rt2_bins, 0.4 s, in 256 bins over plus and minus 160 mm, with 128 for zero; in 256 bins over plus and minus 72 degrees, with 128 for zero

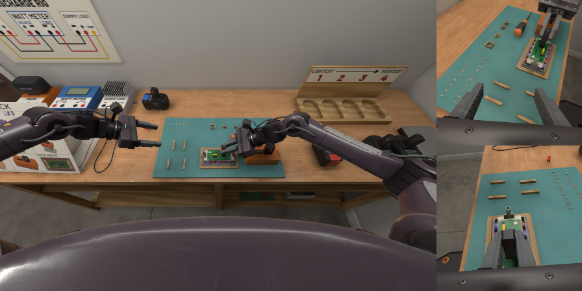R 453 -24 972, 0 82 -57, 100 0 1, 17. L 472 233 1042, 27 -74 -61, -94 -34 0, 73. Base. Head 0 58. Camera 124 1 1529, 53 0 -85, 0 -100 0

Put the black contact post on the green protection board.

0 128 128 127 128 128 128 181 128 128 128 128 128 128 86 128 128 128 128 128
